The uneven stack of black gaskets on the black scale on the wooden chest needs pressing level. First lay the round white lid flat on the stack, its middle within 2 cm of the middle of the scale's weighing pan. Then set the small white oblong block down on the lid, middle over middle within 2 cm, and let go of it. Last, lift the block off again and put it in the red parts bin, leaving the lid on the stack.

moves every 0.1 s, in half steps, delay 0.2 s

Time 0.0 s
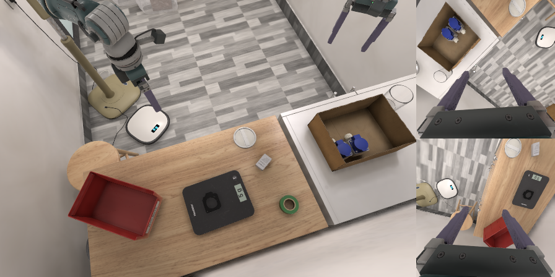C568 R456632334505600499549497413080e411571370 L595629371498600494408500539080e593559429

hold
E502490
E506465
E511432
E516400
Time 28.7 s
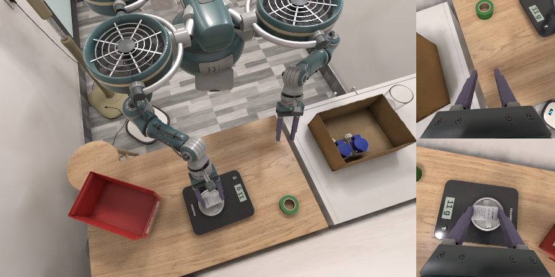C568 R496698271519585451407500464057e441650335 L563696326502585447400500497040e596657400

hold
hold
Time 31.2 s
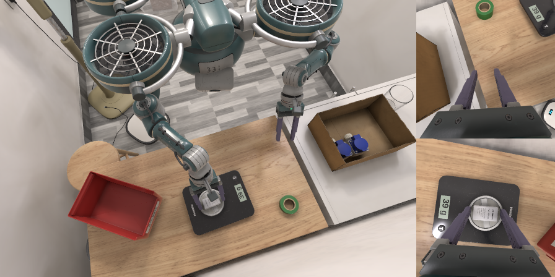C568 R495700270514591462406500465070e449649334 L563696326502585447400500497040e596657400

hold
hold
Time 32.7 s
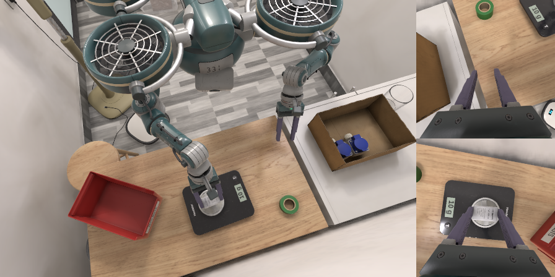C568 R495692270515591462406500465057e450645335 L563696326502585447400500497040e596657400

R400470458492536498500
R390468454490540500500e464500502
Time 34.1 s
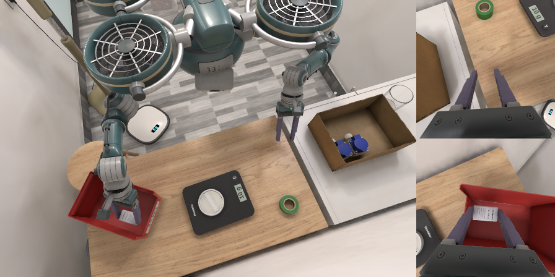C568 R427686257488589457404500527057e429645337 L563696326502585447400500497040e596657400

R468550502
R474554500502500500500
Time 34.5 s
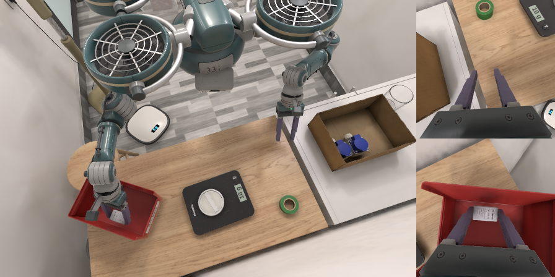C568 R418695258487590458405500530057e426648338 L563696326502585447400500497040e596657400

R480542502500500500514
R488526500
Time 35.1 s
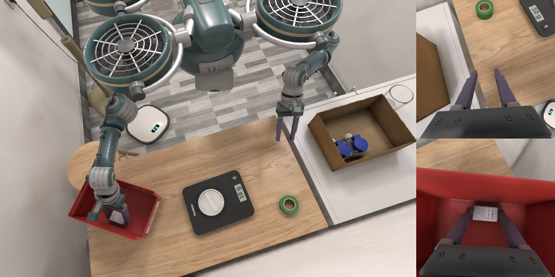C568 R413705258487590459405500530066e426653338 L563696326502585447400500497040e596657400

hold
hold
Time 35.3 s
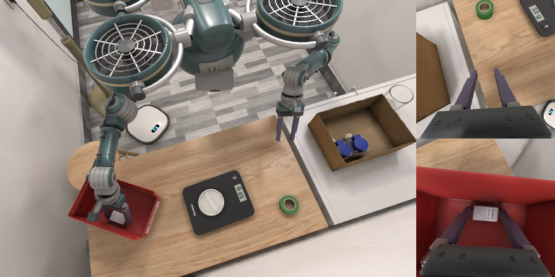C568 R413706258487590459405500530071e425653338 L563696326502585447400500497040e596657400

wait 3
Re510510496
hold
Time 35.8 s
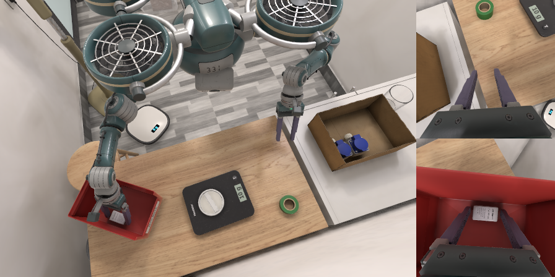C568 R413705258487590459405500530071e425653338 L563696326502585447400500497040e596657400

R500504500
Re508512498
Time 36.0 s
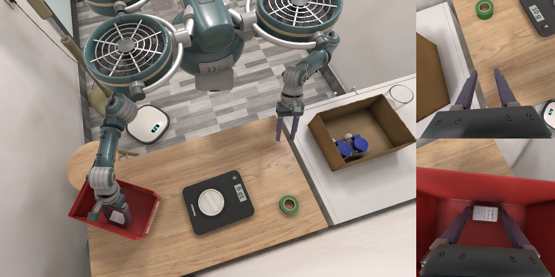C568 R413705258487590459404500530071e426653338 L563696326502585447400500497040e596657400

R500496500
R510478500
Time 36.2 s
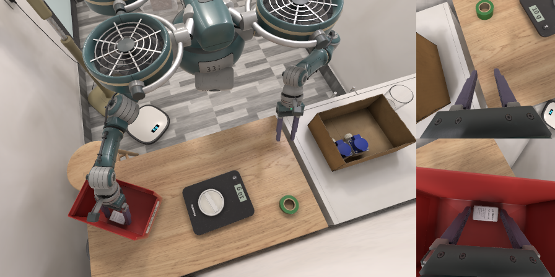C568 R413705258487590459405500530071e427654338 L563696326502585447400500497040e596656400

R520452498
R540424496498500500500
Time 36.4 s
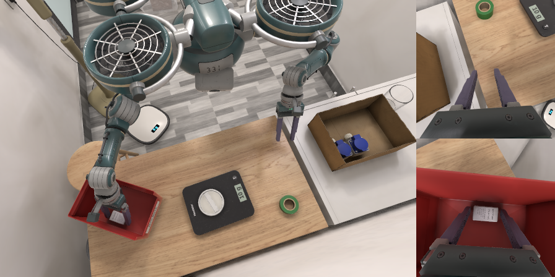C568 R413705258487590459405500530071e427655338 L563696326502585447400500497040e596657400

R554410496
R576418494496496502500
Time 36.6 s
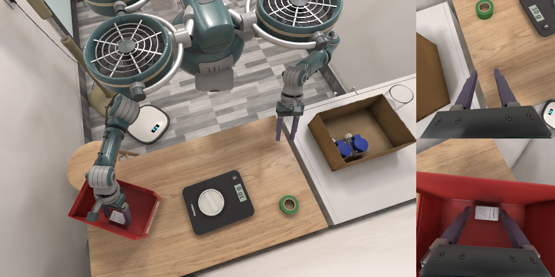C568 R415701258487590459405500530071e427654337 L563696326502585447400500497040e596657400

R596442492496490502500
R612468492494484502500
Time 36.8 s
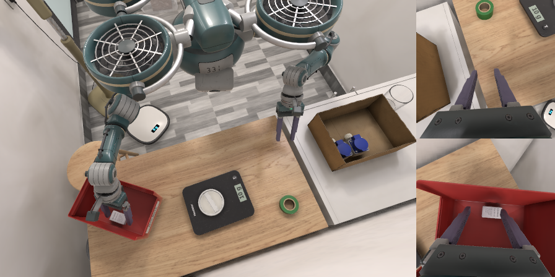C568 R419693257487590458405500530071e429651337 L563696326502585447400500497040e596657400

R620482492496482500500
R620490490496482500500
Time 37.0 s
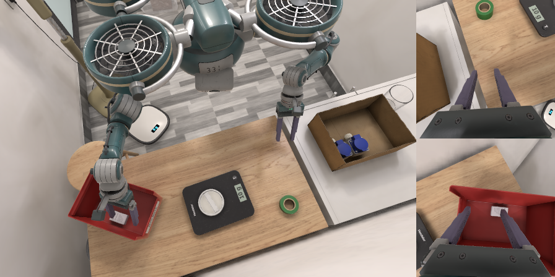C568 R428686257488589456404500527071e432649336 L563696326502585447400500497040e596657400

R620490490496482500500
R606490490496484500500
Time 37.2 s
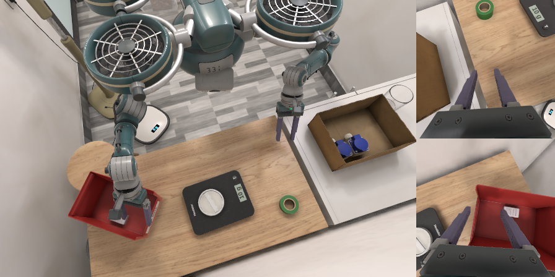C568 R440684256490588454402500521071e436649335 L563696326502585447400500497040e596657400

R584492492496486500500
R550494496e538494502
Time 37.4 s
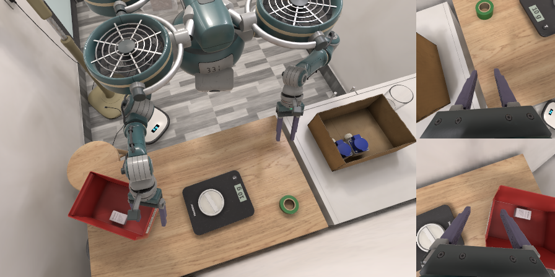C568 R452683255492588452401500515071e443648334 L563696326502585447400500497040e596657400

hold
hold
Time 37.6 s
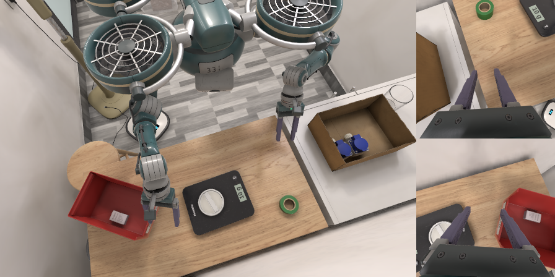C568 R461682254495587451401500511071e449646335 L563696326502585447400500497040e596657400

hold
hold
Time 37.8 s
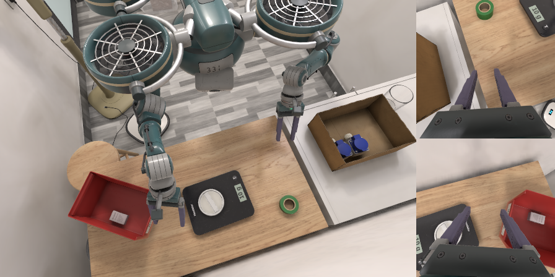C568 R463682254495587450400500509071e451646335 L563696326502585447400500497040e596657400

hold
hold
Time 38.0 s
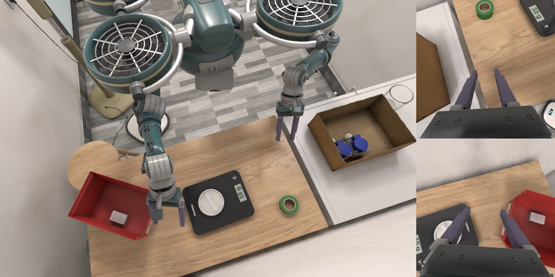C568 R463682254495587450400500509071e451646335 L563696326502585447400500497040e596657400

hold
hold
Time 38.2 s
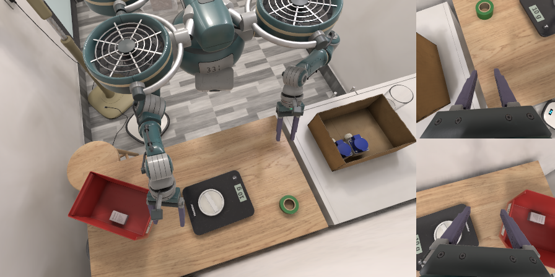C568 R463682254495587450400500509071e451646335 L563696326502585447400500497040e596657400

hold
hold
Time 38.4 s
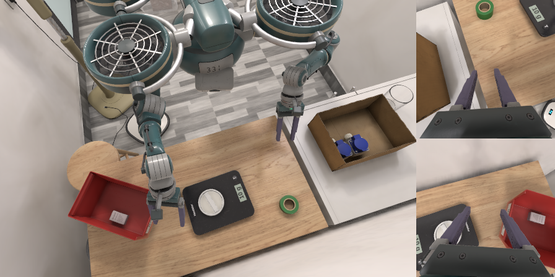C568 R463682254495587450400500509071e451646335 L563696326502585447400500497040e596657400

hold
hold
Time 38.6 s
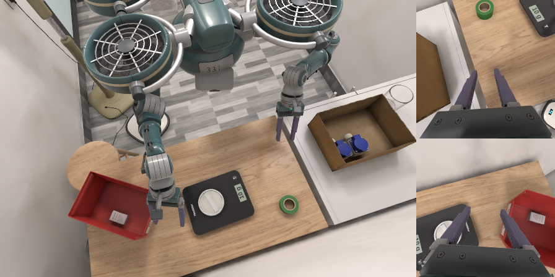C568 R463682254495587450400500509071e451646335 L563696326502585447400500497040e596657400

done
